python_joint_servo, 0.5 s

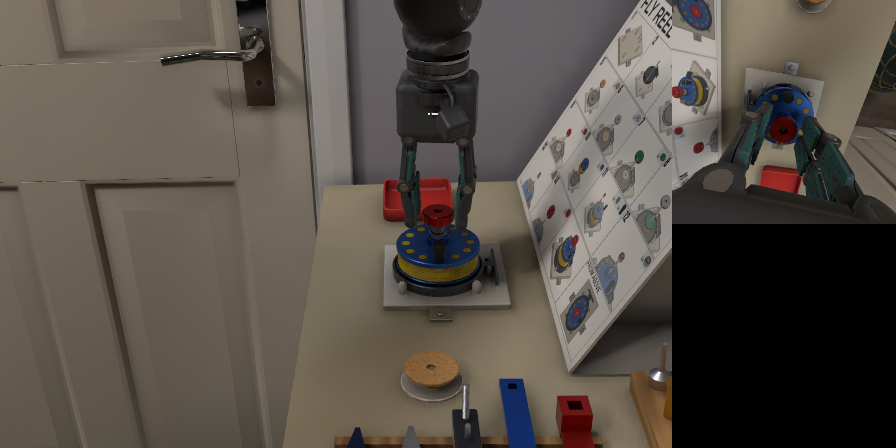R joints 132 -13 22 81 -10 -51 145, 810 104 97, 0 0 -100, -91 41 0, 41. Torso joints 565. Camera 522 -711 548, 18 86 -48, 97 -24 -6
arm.servo_j([2.303, -0.230, 0.378, 1.410, -0.170, -0.885, 2.527])
arm.gripper.move(0.041)
torso.move(0.565)

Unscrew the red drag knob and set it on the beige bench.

arm.servo_j([2.302, -0.228, 0.380, 1.409, -0.173, -0.885, 2.507])
arm.gripper.move(0.026)
